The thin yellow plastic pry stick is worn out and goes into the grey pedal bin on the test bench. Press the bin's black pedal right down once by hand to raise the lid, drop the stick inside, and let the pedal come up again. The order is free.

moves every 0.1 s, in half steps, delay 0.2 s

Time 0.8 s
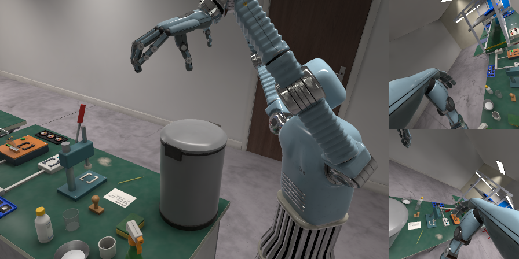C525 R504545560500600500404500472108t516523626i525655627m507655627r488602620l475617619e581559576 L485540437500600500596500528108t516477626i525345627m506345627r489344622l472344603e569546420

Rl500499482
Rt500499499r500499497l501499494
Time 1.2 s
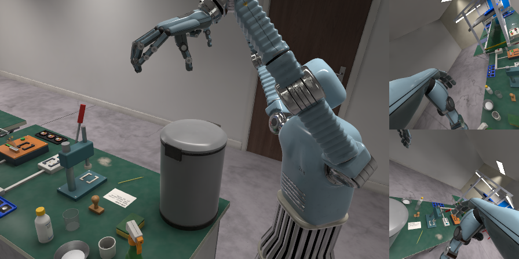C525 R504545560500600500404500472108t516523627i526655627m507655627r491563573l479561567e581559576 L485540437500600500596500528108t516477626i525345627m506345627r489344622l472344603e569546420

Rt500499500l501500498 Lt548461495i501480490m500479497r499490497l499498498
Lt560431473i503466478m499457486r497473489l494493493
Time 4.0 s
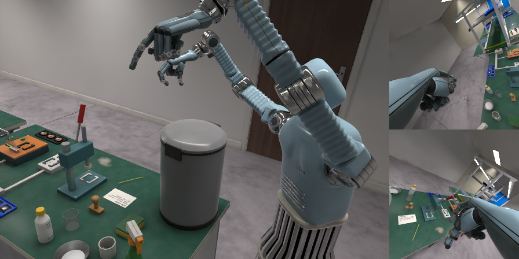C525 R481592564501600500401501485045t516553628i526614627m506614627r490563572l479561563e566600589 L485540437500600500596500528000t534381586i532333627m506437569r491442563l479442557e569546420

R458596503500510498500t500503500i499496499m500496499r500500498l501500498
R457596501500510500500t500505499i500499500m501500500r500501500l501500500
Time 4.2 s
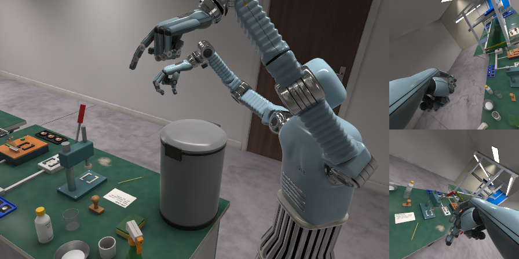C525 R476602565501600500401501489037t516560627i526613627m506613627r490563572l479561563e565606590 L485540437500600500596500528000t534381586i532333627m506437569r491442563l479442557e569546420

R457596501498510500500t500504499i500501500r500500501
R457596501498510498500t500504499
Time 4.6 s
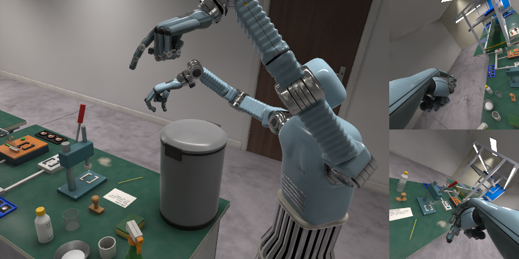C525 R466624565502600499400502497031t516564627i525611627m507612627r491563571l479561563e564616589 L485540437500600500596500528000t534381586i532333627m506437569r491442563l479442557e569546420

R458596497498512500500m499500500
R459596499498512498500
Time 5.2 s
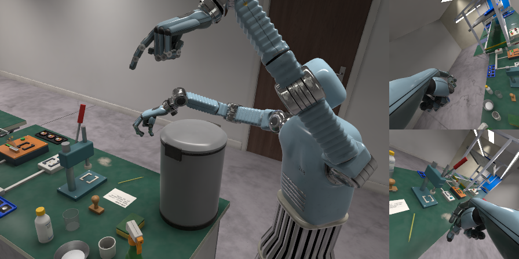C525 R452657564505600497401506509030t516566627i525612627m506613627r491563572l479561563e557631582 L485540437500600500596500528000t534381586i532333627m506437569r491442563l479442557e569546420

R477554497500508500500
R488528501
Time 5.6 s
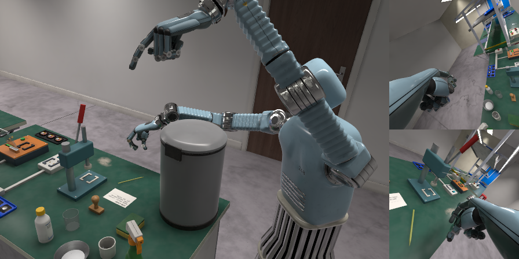C525 R445674563507600496402508516030t516566627i525612627m506613627r491563572l479561563e552638576 L485540437500600500596500528000t534381586i532333627m506437569r491442563l479442557e569546420

hold
hold
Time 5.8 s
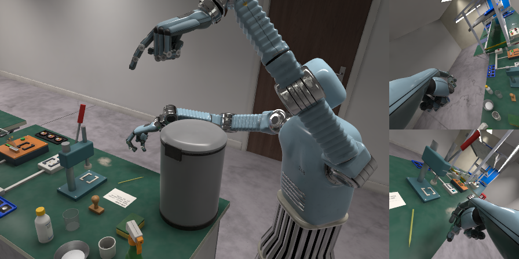C525 R444675563507600495402508517030t516566627i525612627m506613627r491563572l479561563e552639575 L485540437500600500596500528000t534381586i532333627m506437569r491442563l479442557e569546420

hold
hold
hold
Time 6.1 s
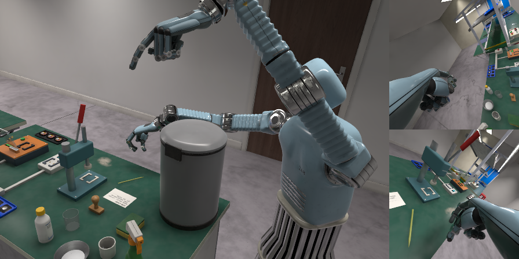C525 R444675563507600496402507517030t516566627i525612627m506613627r491563572l479561563e552639575 L485540437500600500596500528000t534381586i532333627m506437569r491442563l479442557e569546420

R502498500
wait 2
R494512483498506500500
R486530462498512500500
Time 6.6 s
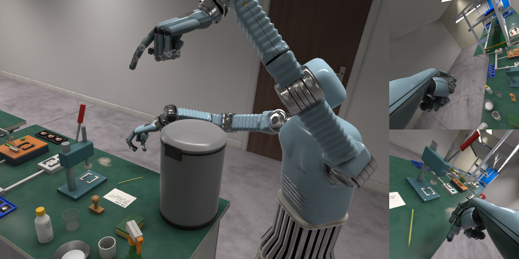C525 R445675563507600496402507517030t516566627i525612627m506613627r491563572l479561563e552639575 L485540437500600500596500528000t534381586i532333627m506437569r491442563l479442557e569546420

R480546443500516500500
R475554430500520500500
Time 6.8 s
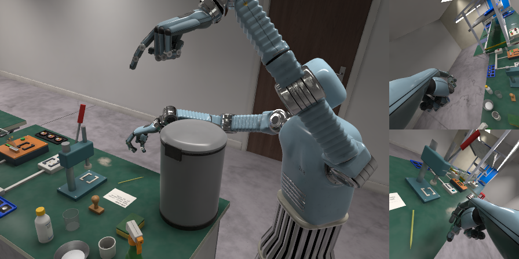C525 R444677561506600494402507520030t516566627i525612627m506613627r491563572l479561563e551640574 L485540437500600500596500528000t534381586i532333627m506437569r491442563l479442557e569546420

R473558424498522498500
R474558426498520498500
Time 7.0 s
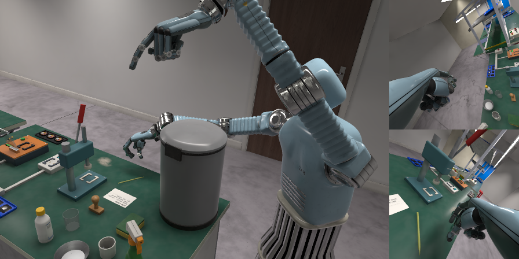C525 R441683554506600494404508527030t516566627i525612627m506613627r491563572l479561563e548643569 L485540437500600500596500528000t534381586i532333627m506437569r491442563l479442557e569546420

R478548437500516500500
R484534454500512502500
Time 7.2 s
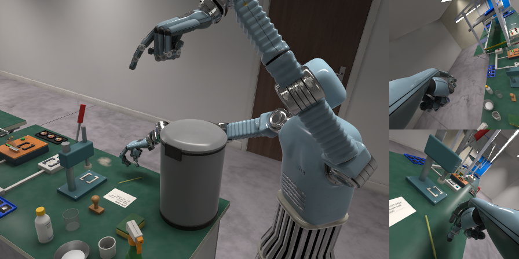C525 R438689545507599492407509535030t516566627i525612627m506613627r491563572l479561563e544647562 L485540437500600500596500528000t534381586i532333627m506437569r491442563l479442557e569546420

R493518475500508502500
hold
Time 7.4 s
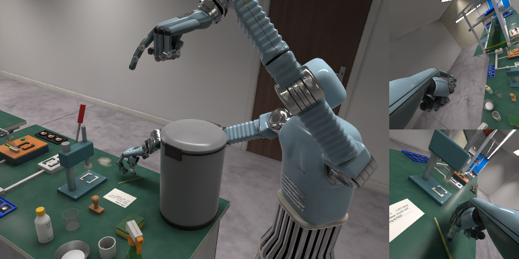C525 R436694539506599492409509540030t516566627i525612627m506613627r491563572l479561563e540650554 L485540437500600500596500528000t534381586i532333627m506437569r491442563l479442557e569546420

hold
hold
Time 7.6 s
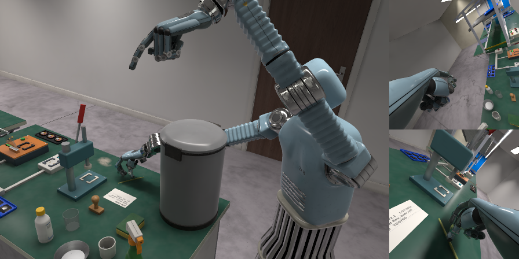C525 R435696537506600492410509542030t516566627i525612627m506613627r491563572l479561563e539651550 L485540437500600500596500528000t534381586i532333627m506437569r491442563l479442557e569546420

hold
hold
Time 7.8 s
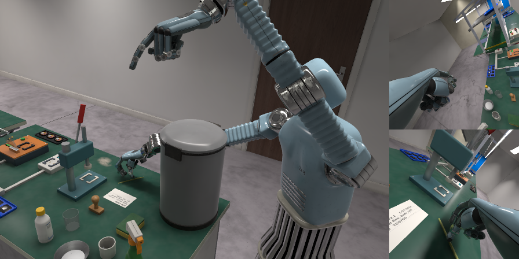C525 R435696537505600492410508542030t516566627i525612627m506613627r491563572l479561563e539651550 L485540437500600500596500528000t534381586i532333627m506437569r491442563l479442557e569546420

R502502500
R504506499
R504508499
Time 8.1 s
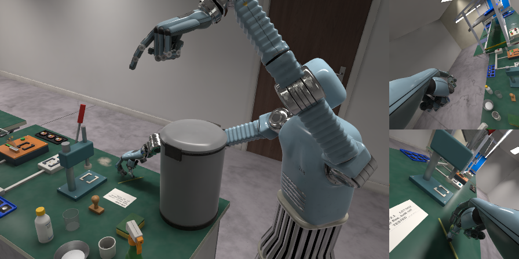C525 R435696537505600492410508542030t516566627i525612627m506613627r491563572l479561563e539651551 L485540437500600500596500528000t534381586i532333627m506437569r491442563l479442557e569546420

R502510500
R500512500
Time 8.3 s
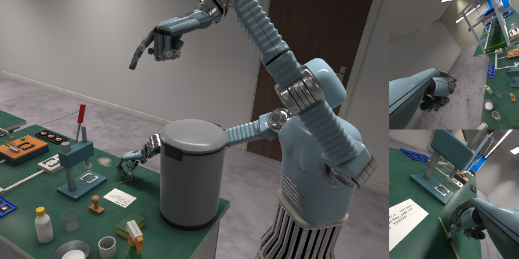C525 R435697537505600492410508542030t516566627i525612627m506613627r491563572l479561563e539651551 L485540437500600500596500528000t534381586i532333627m506437569r491442563l479442557e569546420

R500510500
R500508500
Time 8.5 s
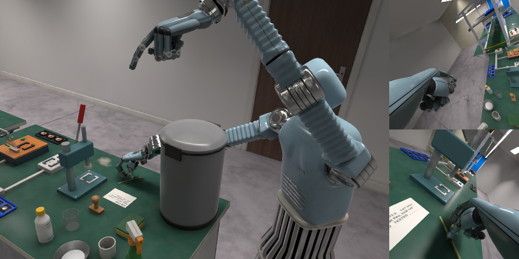C525 R435698537505600492410508542030t516566627i525612627m506613627r491563572l479561563e540652550 L485540437500600500596500528000t534381586i532333627m506437569r491442563l479442557e569546420

R502510500
R502510500
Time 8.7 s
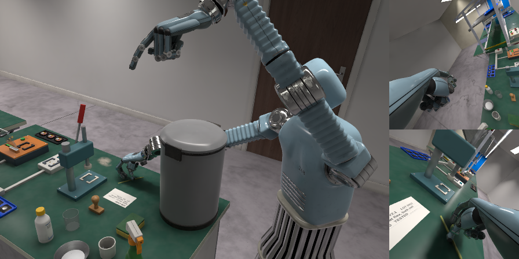C525 R435699537506600492410508542030t516566627i525612627m506613627r491563572l479561563e540652550 L485540437500600500596500528000t534381586i532333627m506437569r491442563l479442557e569546420

R500510502
R500512500
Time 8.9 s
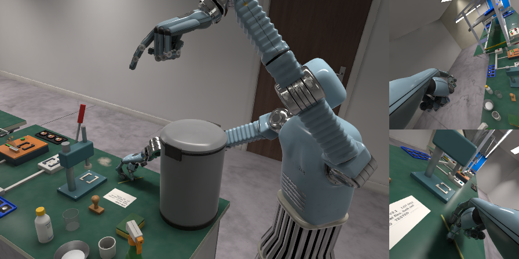C525 R435701537506600492410508542030t516566627i525612627m506613627r491563572l479561563e540653550 L485540437500600500596500528000t534381586i532333627m506437569r491442563l479442557e569546420

R502514500
R502498500m501501501
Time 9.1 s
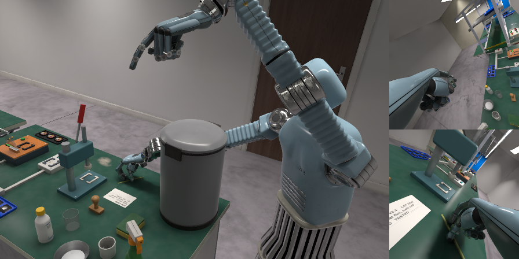C525 R435701537505600492410508542030t516566627i525612627m506612627r491563572l479561563e540653550 L485540437500600500596500528000t534381586i532333627m506437569r491442563l479442557e569546420

Ri500501501
hold
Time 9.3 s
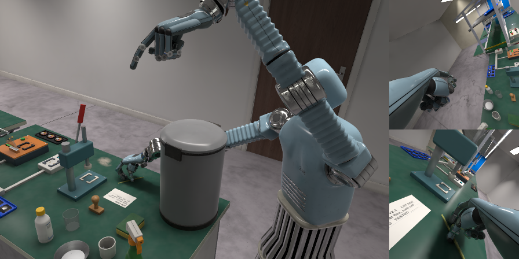C525 R435701537505600492410508542030t516566627i525612627m506612626r491563572l479561563e540653549 L486540437500600500596500528000t534381586i532333627m506437569r491442563l479442557e569546420

hold
hold
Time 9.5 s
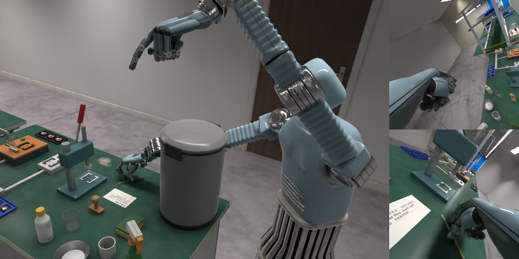C525 R435701537505600492410508542030t516566627i525612627m507612627r491563572l479561563e540653550 L485540437500600500596500528000t534381586i532333627m506437569r491442563l479442557e569546420

hold
R502504500500500498500t500504502i500495500m500495500
R502508500t500505501
Rt500507499i500495500m499495500
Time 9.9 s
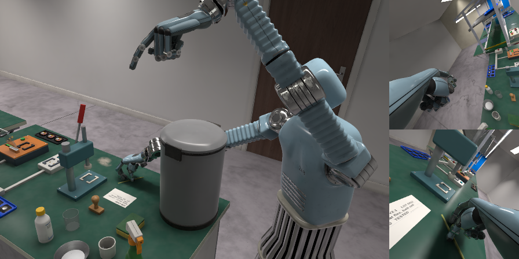C525 R435701537505600492410508542030t516566627i525613627m507612627r491563572l479561563e540653550 L485540437500600500596500528000t534381586i532333627m506437569r491442563l479442557e569546420

Ri500495500m499495500
Ri500495500m500495500
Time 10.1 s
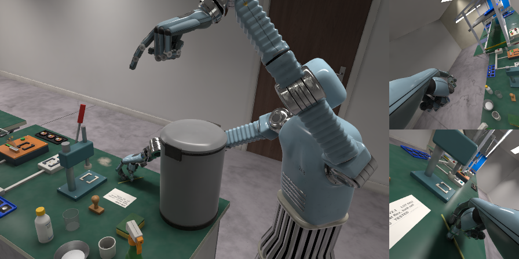C525 R435701537506600492410509542024t516570628i526610627m507609627r491563572l479561563e540653549 L485540437500600500596500528000t534381586i532333627m506437569r491442563l479442557e569546420

Ri500495500m500495500
Ri500495500m500495500
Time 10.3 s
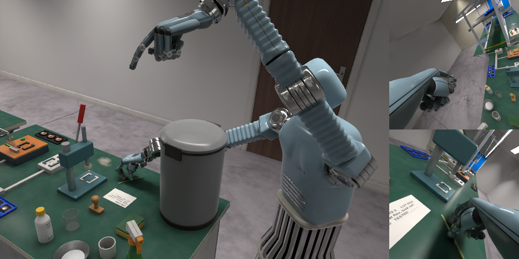C525 R435701537506600492410508542018t516573627i526608627m507607627r491563572l479561563e540653549 L485540437500600500596500528000t534381586i532333627m506437569r491442563l479442557e569546420

Rt500501500i500495500m500495500
Rt500506499i500495500m500495500
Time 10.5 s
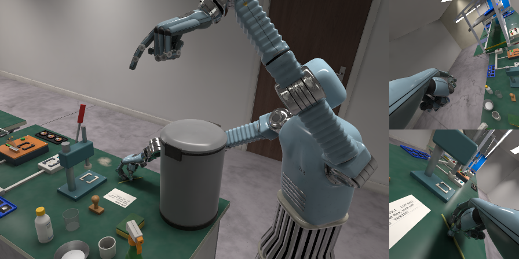C525 R435701537506600492410508542013t517575627i526606627m507603627r491563572l479561563e540653549 L485540437500600500596500528000t534381586i532333627m506437569r491442563l479442557e569546420

Rt500505499i499495500m500495500
Rt500499500i499500500m500495500
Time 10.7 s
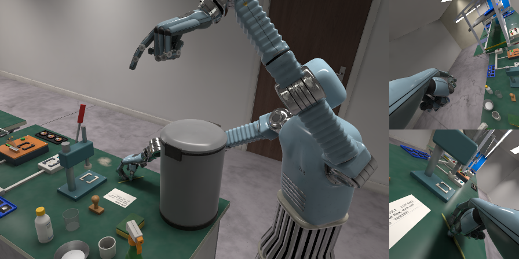C525 R435701537506600492410509542010t517575627i526604627m507600627r491563572l479561563e540653549 L485540437500600500596500528000t534381586i532333627m506437569r491442563l479442557e569546420

Rt500494501i499498500m500501500r500500499
Rt500496501i499497500m500501500r500500497l501500497
